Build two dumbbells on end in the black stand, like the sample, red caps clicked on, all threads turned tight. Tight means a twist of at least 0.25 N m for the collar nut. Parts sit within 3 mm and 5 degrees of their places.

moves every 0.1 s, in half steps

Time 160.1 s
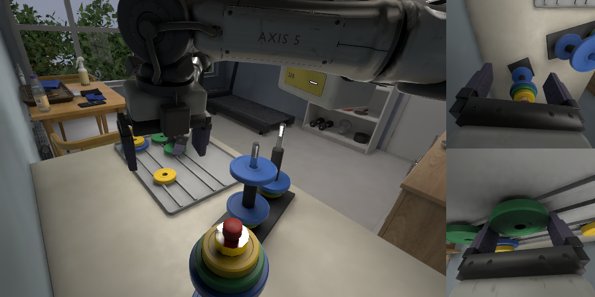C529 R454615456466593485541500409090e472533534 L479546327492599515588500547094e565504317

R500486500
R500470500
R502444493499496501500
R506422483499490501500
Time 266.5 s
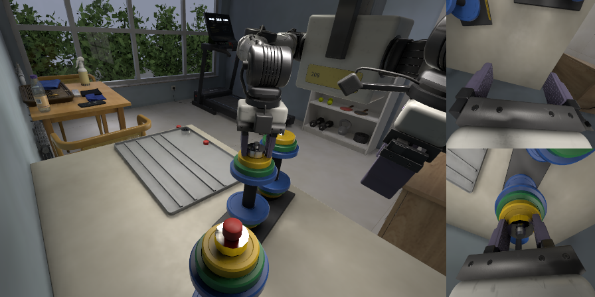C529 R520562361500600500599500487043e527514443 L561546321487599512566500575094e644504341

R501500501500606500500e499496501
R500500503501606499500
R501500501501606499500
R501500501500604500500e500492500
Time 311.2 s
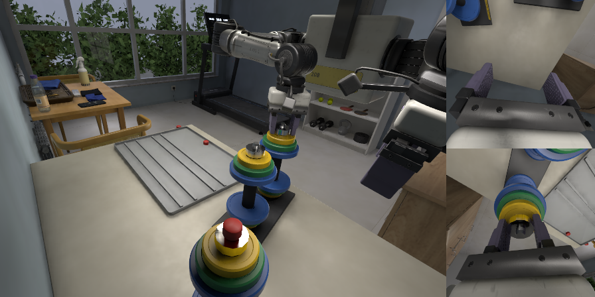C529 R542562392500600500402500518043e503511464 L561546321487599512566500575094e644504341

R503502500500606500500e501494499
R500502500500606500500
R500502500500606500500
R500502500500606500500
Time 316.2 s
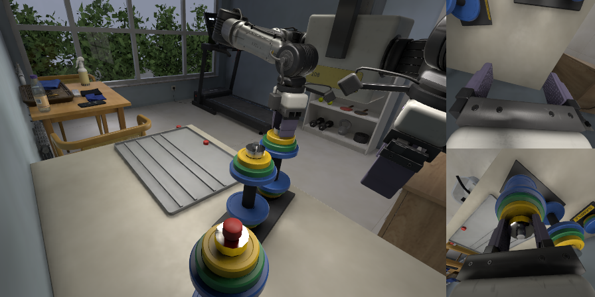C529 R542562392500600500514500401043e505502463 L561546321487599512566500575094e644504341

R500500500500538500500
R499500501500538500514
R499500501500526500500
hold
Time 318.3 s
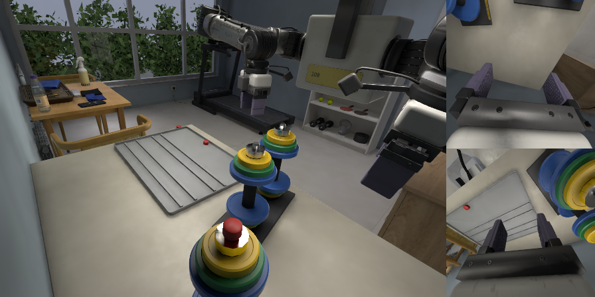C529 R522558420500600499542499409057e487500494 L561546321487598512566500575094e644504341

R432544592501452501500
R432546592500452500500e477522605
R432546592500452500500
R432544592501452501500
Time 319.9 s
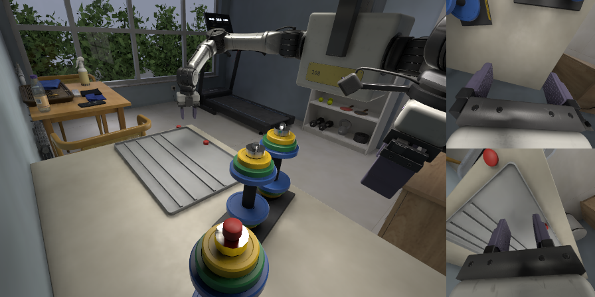C529 R462598501501600500595499531043e493519569 L561546321487598512566500575094e644503341

R438546584501454501500
R447548573500460503500
R461548555499468501500
R473546538500476500500
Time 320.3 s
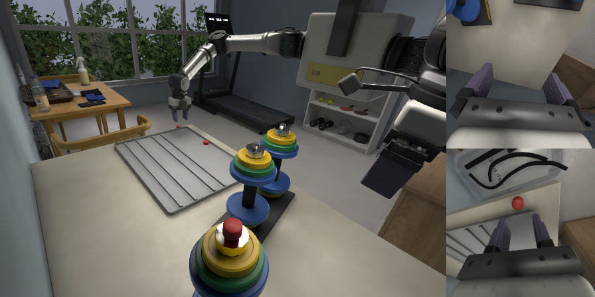C529 R451608517500600500581500558043e495521572 L561546321487598512566500575094e644503341

R485538519
R494526505501496501500e492502488
R499514501
hold
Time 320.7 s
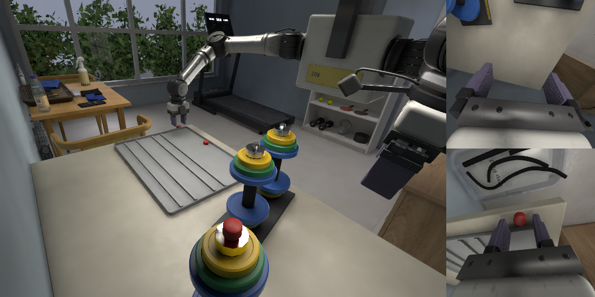C529 R449614519500600500578500563043e494523570 L561546321487599512566500575094e644504341

hold
hold
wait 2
R499506499500498500500
R497514497
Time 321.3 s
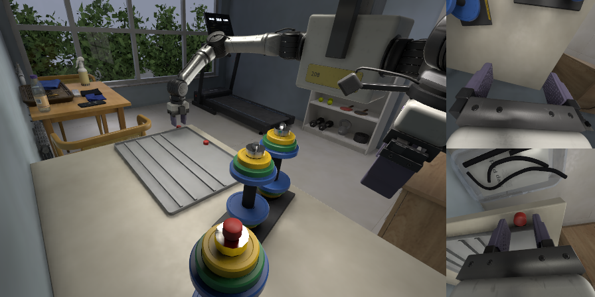C529 R449615519500600500578500563043e494523570 L561546321487599512566500575094e644504341

R499520496499498499500
R501524499
R501520501
R499512501
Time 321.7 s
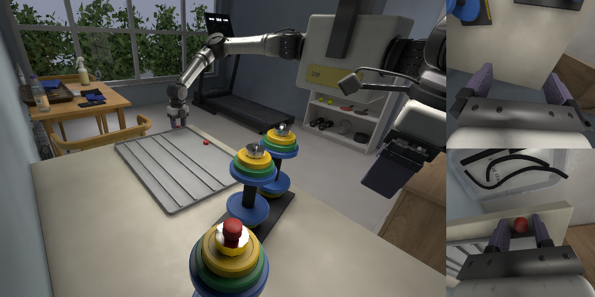C529 R449619519501600500577500564043e493525568 L561546321487599512566500575094e644504341

R500506500
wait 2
R500500500500500500460
R500500500500500500460
R500500500500500500460
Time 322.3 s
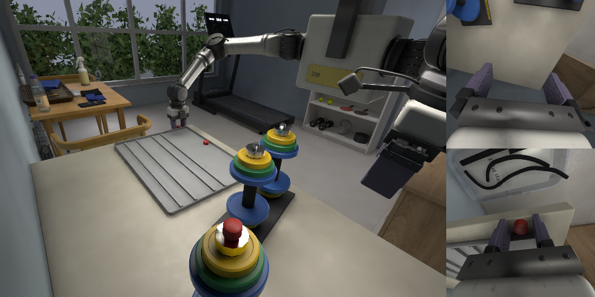C529 R449620519501600500577500564043e493525567 L561546321487599512566500575094e644504341

hold
hold
R500500500500500500463
hold
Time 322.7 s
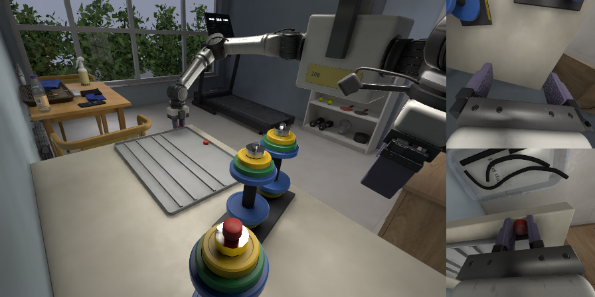C529 R449620519501600500577500564024e493525567 L561546321487599512566500575094e644504341

hold
hold
hold
R500484500
R499468499
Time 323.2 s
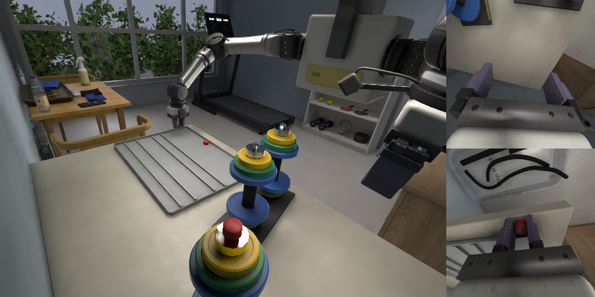C529 R449618519500600500577500564023e493524568 L561546321487599512566500575094e644504341

R502450493500496500500
R509436483500488500500
R520432457500478500500
R531436431500468500500
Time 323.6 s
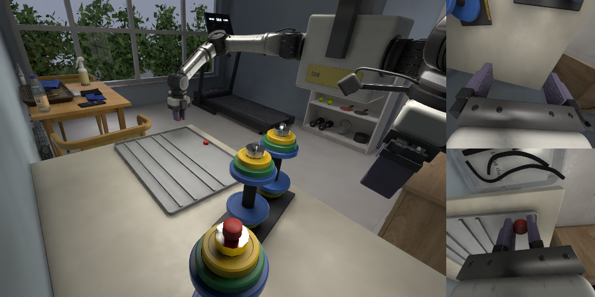C529 R452604512500600500569500573023e495521571 L561546321487598512566500575094e644504341

R540444407500462500500e483480472
R546452396500460500500e475482455
R549458390500460500500e470484441
R550462392500460500500e470486435
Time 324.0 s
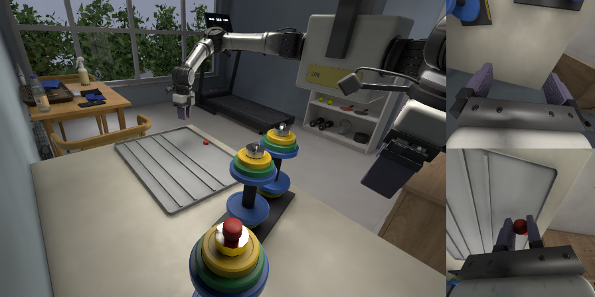C529 R462594490500600500544500590023e490517562 L561546321487599512566500575094e644504341

R549462390499458499500e472486428
R549460390499458499500e474486424
R550460389500460500500e476486414
R550462392500460500500e480480410
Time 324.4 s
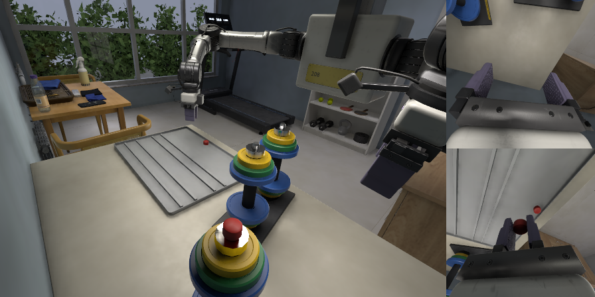C529 R473585466500600500514500599023e484514545 L561546321487599512566500575094e644504341

R550462392500458500500
R550460392500458500500
R549460390499460499500
R549462390500460500500
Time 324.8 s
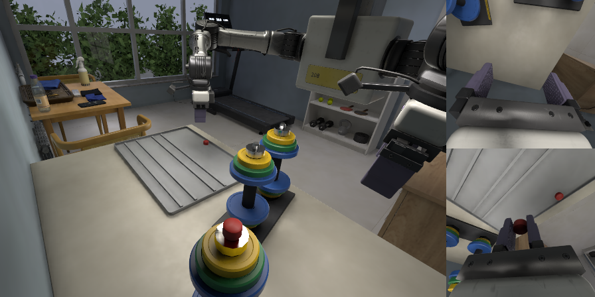C529 R483577442500600500483500598023e481510524 L561546321487599512566500575094e644504341

R549462390500460500500e508482396
R549460390500460500500e515480394
R549460390500460500500e522482396
R550462392500458500500e529488395
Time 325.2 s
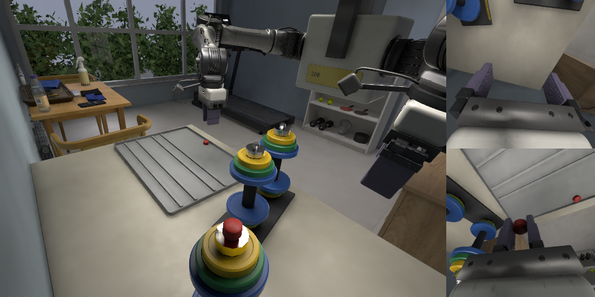C529 R494568418500600501453500588023e485507500 L561546321487599512566500575094e644504341

R550462392499458499500e536488397
R549462393499460499500e543488399
R547460392499460501500e551490396
R549460390499460501500e560492399
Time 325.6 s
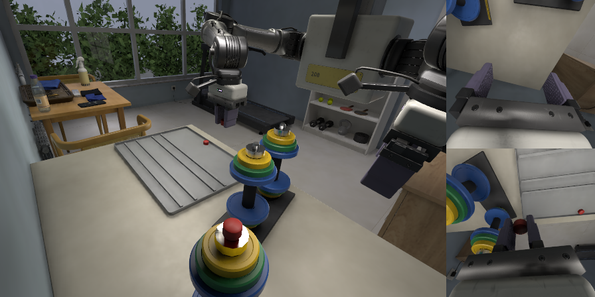C529 R505560394500600501428500570023e494504478 L561546321487599512566500575094e644504341

R550462392499460501500e568498400
R549462393499460501500e580500397
R546466402500462500500e588498406
R541472411500466500500e593502412
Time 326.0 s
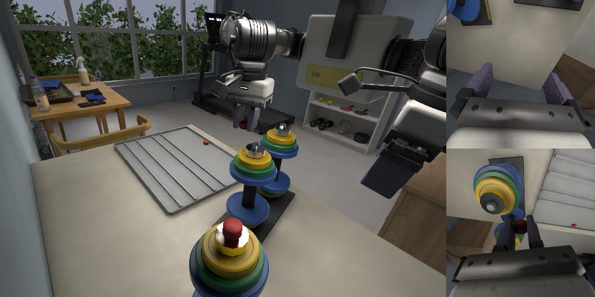C529 R516552372501600501411500546023e511504456 L561546321487599512566500575094e644504341

R532486428499476501500e585508427
R524500443499484501500
R513512467499490501500
R505518485
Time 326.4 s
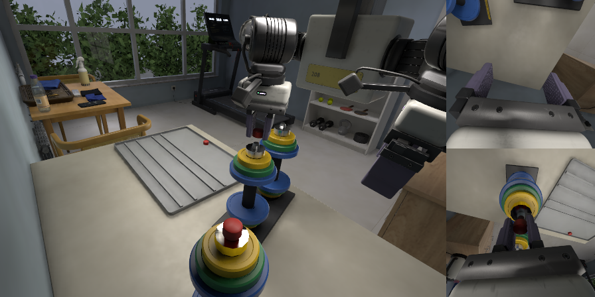C529 R520552361500600500406500535023e528506443 L561546321487599512566500575094e644504341

R499514496
hold
hold
hold
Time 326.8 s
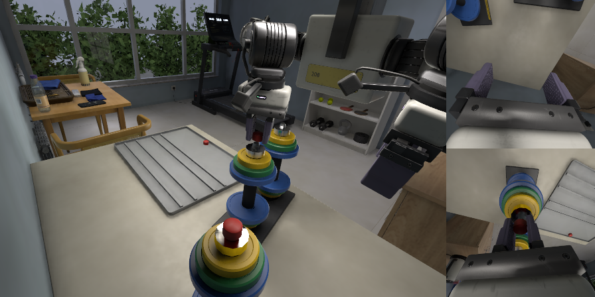C529 R520553361500600500406500535023e528508442 L561546321487599512566500575094e644504341

R497502503
R497506503
R499510501
R501514501
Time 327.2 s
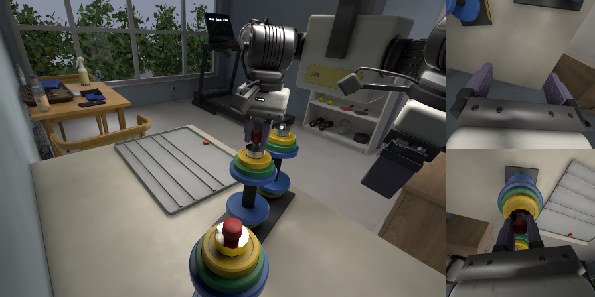C529 R520555362500600500406500535023e528508443 L561546321487599512566500575094e644504341

R501514501
R500510500
R499508499
R500506500
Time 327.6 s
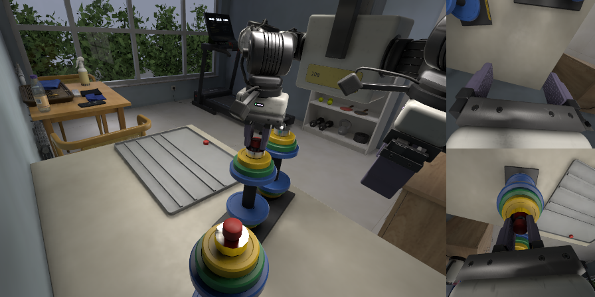C529 R520557362500600500407500535023e527510443 L561546321487599512566500575094e644504341

hold
R500500500
hold
hold
R500506500
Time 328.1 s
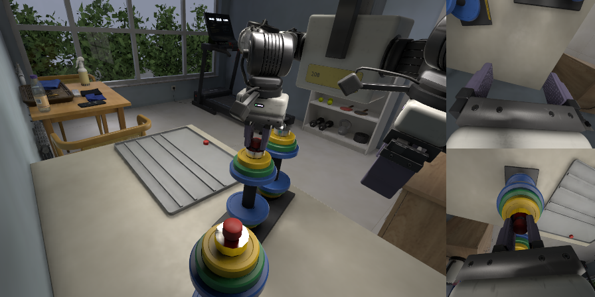C529 R520557362500600500407500535023e527510443 L561546321487599512566500575094e644504341

R500510500
R500512500
R501516501
R501518501
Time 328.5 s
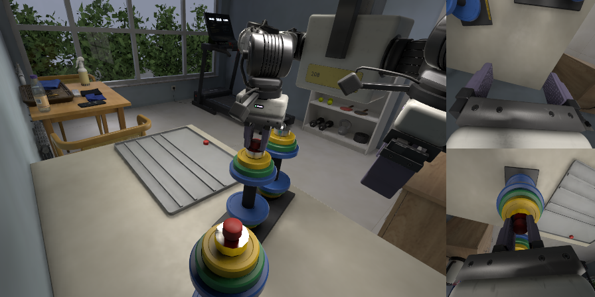C529 R520558361500600500407500535023e527510443 L561546321487599512566500575094e644504341

R501522501
R501524501
R503526503
hold
R501526504
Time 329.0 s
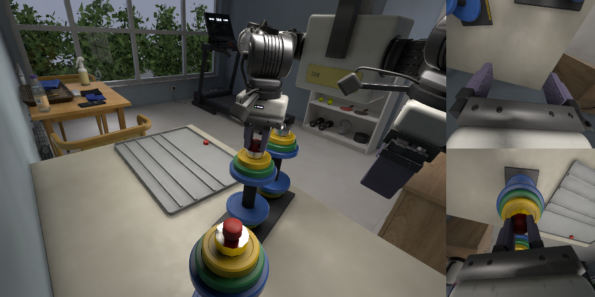C529 R520558361500600500406500535023e527510443 L561546321487599512566500575094e644504341

hold
hold
R503516503
R503508503
R501504501
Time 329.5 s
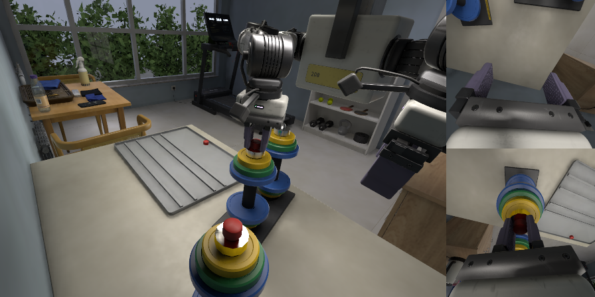C529 R520558361500600500406500535023e527510443 L561546321487599512566500575094e644504341

R500500503
R501498501
hold
hold
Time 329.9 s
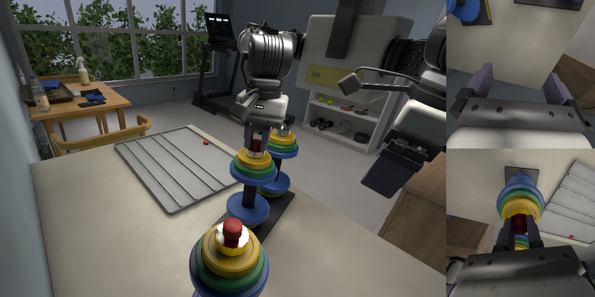C529 R520558362500600500406500535023e527510443 L561546321487599512566500575094e644504341

R500498500503500500515
hold
hold
R499498501500502500500
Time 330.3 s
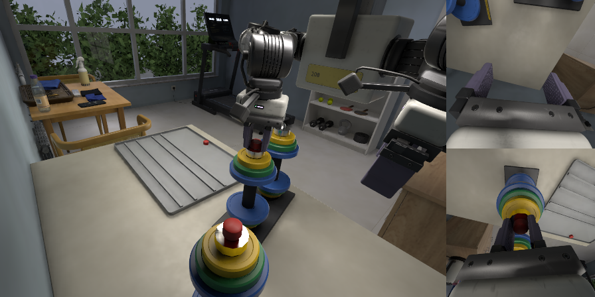C529 R520558362500600501406500535032e528510443 L561546321487599512566500575094e644504341

hold
R500502500500500500500
hold
hold
hold
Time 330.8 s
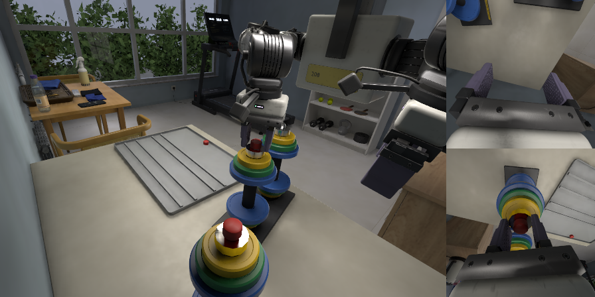C529 R520558362500600500407500536038e528510443 L561546321487599512566500575094e644504341

R500486500
R501468501
R498450504
R495444510500502500500e491460511
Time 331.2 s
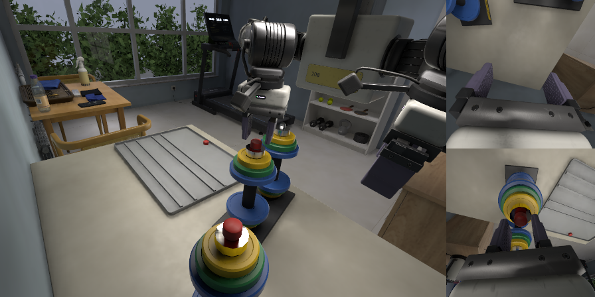C529 R520552362500600500407500536038e527507443 L561546321487599512566500575094e644504341

R490460528500504500500
R483484553500506500500
R475512580500510500500
R469536596500512500500
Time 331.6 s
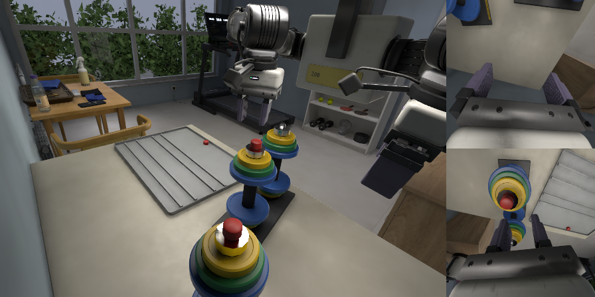C529 R517547372500600500408500540038e513501454 L561546321487598512566500575094e644504341

R468554605501512499500e408508598
R468560608501514499500e421510597
R468562608501514499500
R467564609500514500500
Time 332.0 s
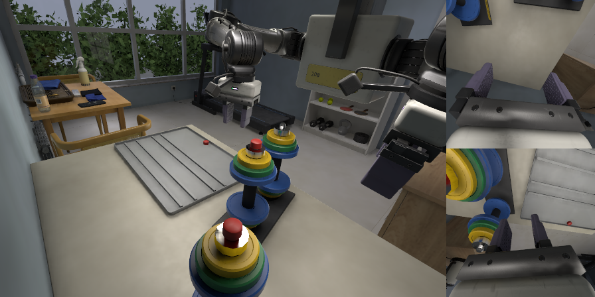C529 R510559395500600500413500549038e496504475 L561546321487598512566500575094e644504341

R467562609500514500500
R467562609501514499500e456522597
R467562606501514499500e465518595
R467560606500514500500
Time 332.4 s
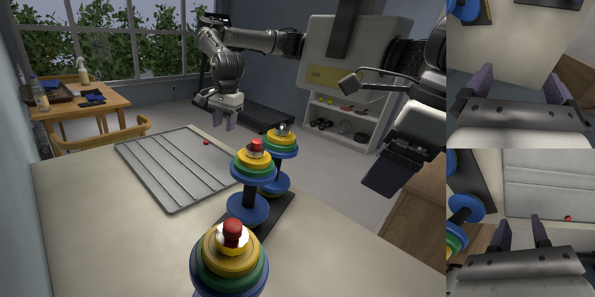C529 R502573419500600500419500558038e485509497 L561546321487598512566500575094e644504341

R467560606500514500500
R467562606500512500500
R468560605501512499500
R470560606501514499500e496522596
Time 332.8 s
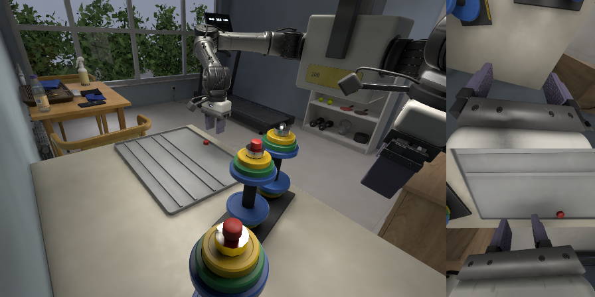C529 R495586442500600500425500566038e481515519 L561546321487598512566500575094e644504341

R467560606500514500500e501516596
R467560606500514500500
R470562601500514500500
R472564594500512500500
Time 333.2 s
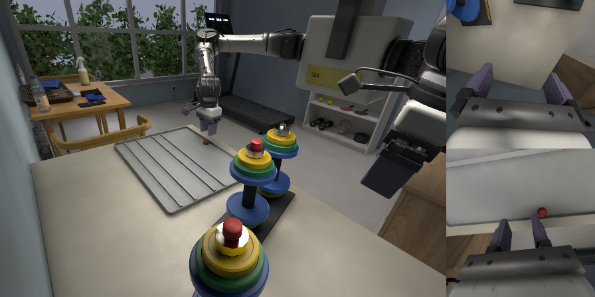C529 R488599465500600500432500574038e483520540 L561546321487598512566500575094e644504341

R477562573500510500500
R485556549501508501500
R493544525
R497530508
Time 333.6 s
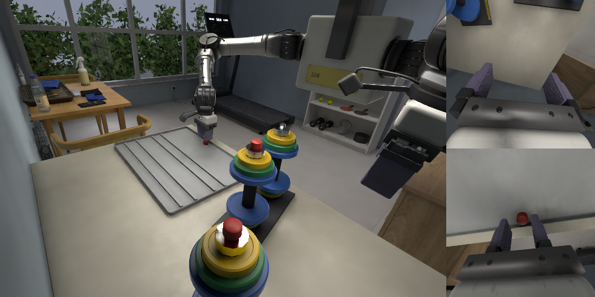C529 R485612477500600500437500577038e485525548 L561546321487599512566500575094e644504341

R499514501
R500504500
R500500500
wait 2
R499506499499500499500
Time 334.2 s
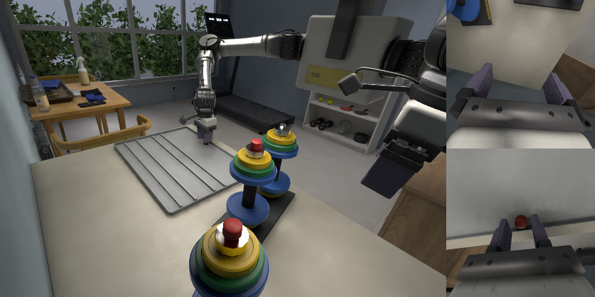C529 R485613477500600500437500577038e485526548 L561546321487599512566500575094e644504341

R500514497
R501520499
R500522500
R500520500e498500489
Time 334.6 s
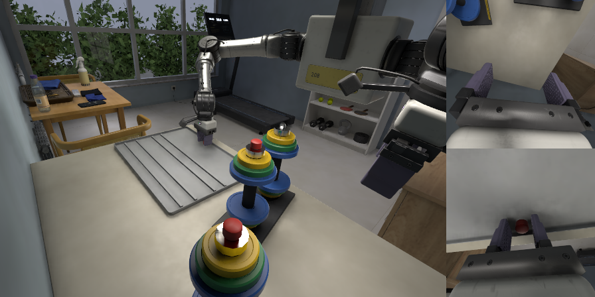C529 R485617477500600500437500577038e485528546 L561546321487599512566500575094e644504341

R500514500e499502493
Re500502497
hold
hold
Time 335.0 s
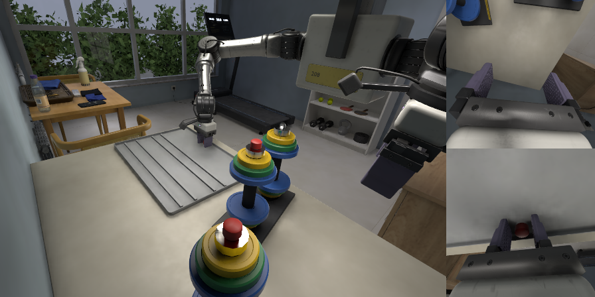C529 R485619477500600500437500577038e485528545 L561546321487599512566500575094e644504341

R500500500500500500461
R500500500
hold
hold
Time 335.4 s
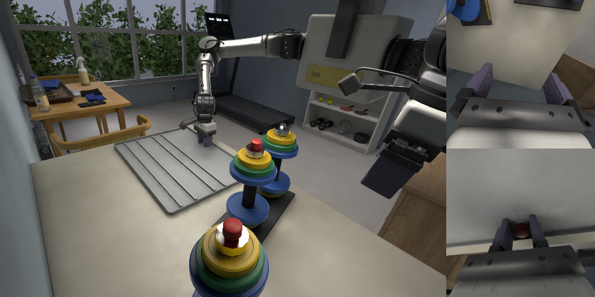C529 R485619477500600500437500577028e485528545 L561546321487599512566500575094e644504341

hold
hold
hold
hold
R500484500
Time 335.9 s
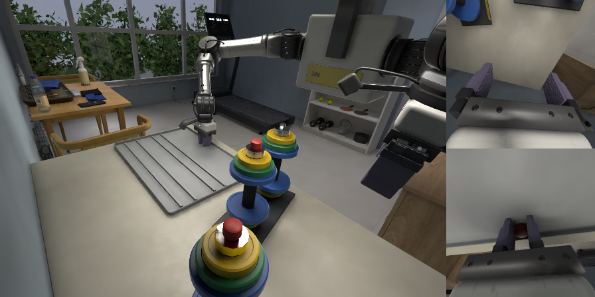C529 R485619477500600500437500577024e485528545 L561546321487599512566500575094e644504341

R501466499500502500500
R503448494500510500500
R511434485500520500500
R524424464500536500500
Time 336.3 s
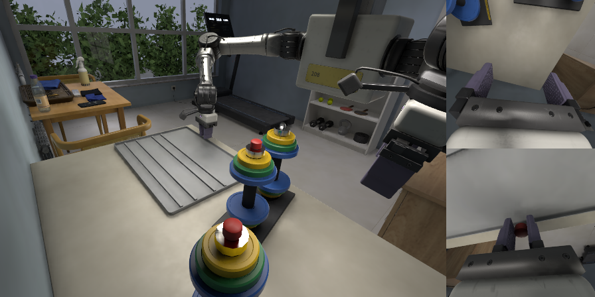C529 R486606474500600499446500584024e485524548 L561546321487598512566500575094e644504341

R539422442501550499500
R553426422501560499500e484474438
R559432411500566500500e484472417
R562436408500566500500
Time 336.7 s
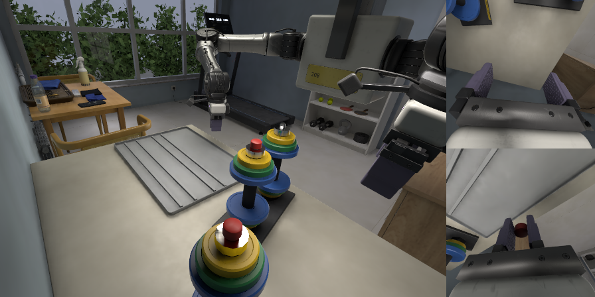C529 R498591457500600500489500599024e482518536 L561546321487599512566500575094e644504341

R565436405500568500500
R565436405499568499500
R565438405499568499500
R564438407500568500500
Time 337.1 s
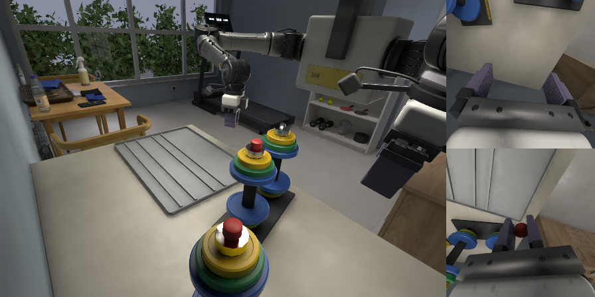C529 R512577437500600500539500592024e482514514 L561546321487599512566500575094e644504341

R564438407500568500500e521466392
R565438405500568500500e528464394
R565438405499568499500e534464398
R564440407499566499500
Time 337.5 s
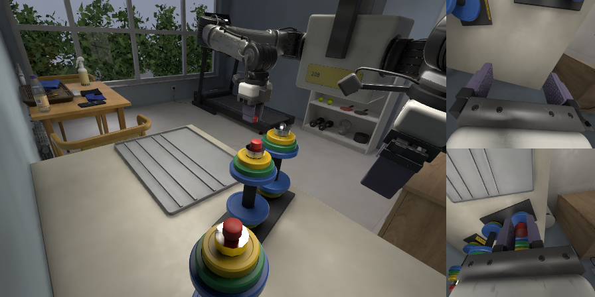C529 R527563416500600500579500562024e488507490 L561546321487599512566500575094e644504341

R562440411500564500500
R555446420500558500500
R547456430499550501500
R538472444499538501500e539478448
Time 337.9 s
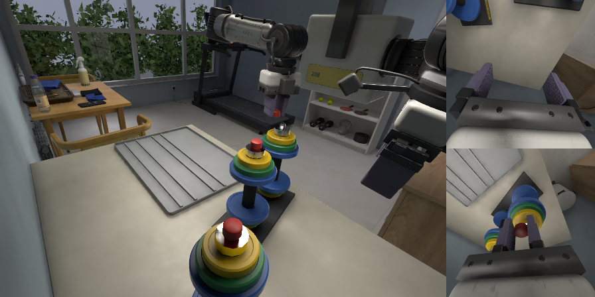C529 R538552399499600500597501525024e498501472 L561546321487599512566500575094e644504341

R532488455500526500500e533486459
R520504471499514499500
R511514485
R503512494500502500500
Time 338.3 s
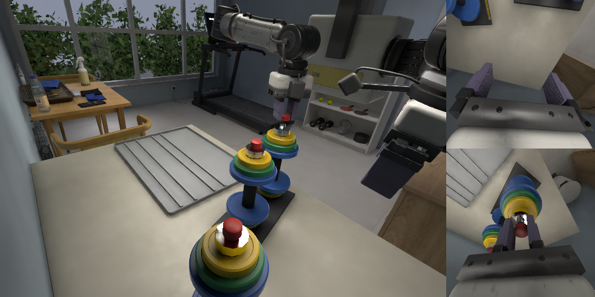C529 R542553394500600500599500516024e503500466 L561546321487599512566500575094e644504341

hold
hold
hold
R499504501
R497508503500498500500
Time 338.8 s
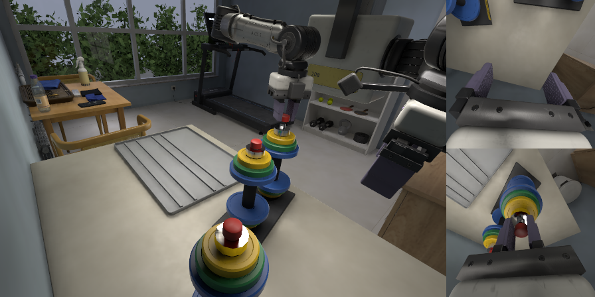C529 R542553394500600500599500515024e503500465 L561546321487599512566500575094e644504341

R499512501
R500512500
R500512500
R500512500
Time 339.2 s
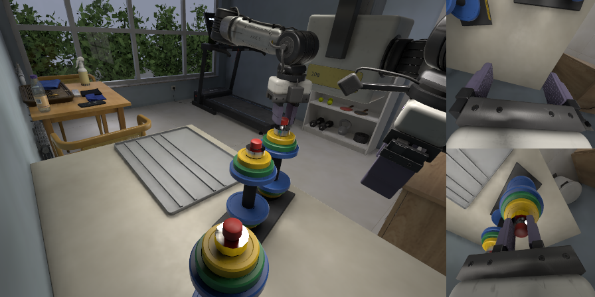C529 R542556394500600500599500516024e503502465 L561546321487599512566500575094e644504341

R500510500
R500506500
hold
hold
hold
